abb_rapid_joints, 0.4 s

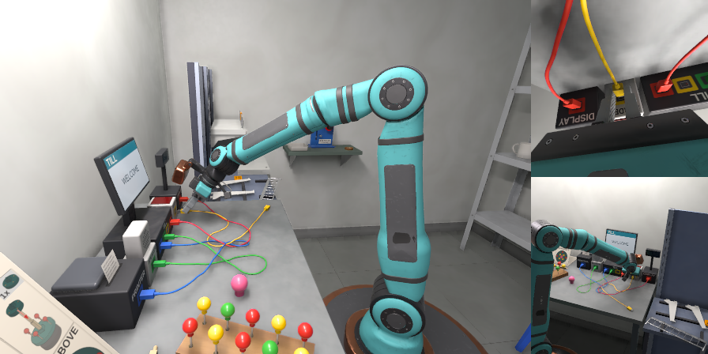R joints 53 5 115 41 32 -63, 549 -525 811, 59 -21 -78, 34 94 0, 16. Camera 703 370 1249, -43 -83 -34, -89 45 3
MoveAbsJ [53.3,5.2,115.4,40.8,32.2,-63.5], vmax, fine, tool0;
g_MoveTo 16.3;

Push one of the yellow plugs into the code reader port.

MoveAbsJ [53.2,5.6,115.0,41.8,31.8,-64.3], vmax, fine, tool0;
g_MoveTo 0.3;
